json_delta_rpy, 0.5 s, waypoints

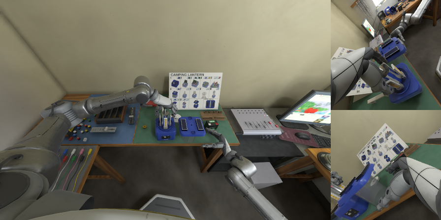R 519 -188 73, 29 94 -19, 95 -30 -1, 104, tips 9 -11 133, 25 111 135, 7 113 135, -11 113 132. L 563 70 185, 0 0 -100, -20 98 0, 77, tips 11 -4 134, 25 -98 136, 7 -98 135, -11 -43 71. Base. Head 8 46. Camera 134 11 684, 69 10 -72, 14 -99 0

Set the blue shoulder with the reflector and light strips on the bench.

{"right": {"position": {"x": 0.1, "y": 0.2, "z": 0.0}, "thumb": {"thumb_x": 0.2, "thumb_y": -0.1, "thumb_z": 0.1}, "index": {"index_x": 0.0, "index_y": 1.4, "index_z": -0.2}, "middle": {"middle_x": -0.1, "middle_y": -0.6, "middle_z": -0.1}, "ring": {"ring_x": 0.0, "ring_y": 0.2, "ring_z": -0.1}}, "left": {"position": {"x": -0.1, "y": 0.5, "z": 0.2}, "rotation": {"roll": 0.0, "pitch": -0.1, "yaw": 0.0}, "grip": 0.49, "thumb": {"thumb_x": 2.6, "thumb_y": -13.5, "thumb_z": 0.0}, "index": {"index_x": 0.0, "index_y": 14.8, "index_z": 0.0}, "middle": {"middle_x": 0.0, "middle_y": 15.9, "middle_z": 0.0}, "ring": {"ring_x": 0.0, "ring_y": 0.0, "ring_z": 0.1}}, "base": {"forward": 0.0, "left": 0.1, "turn_left": 0.0}}
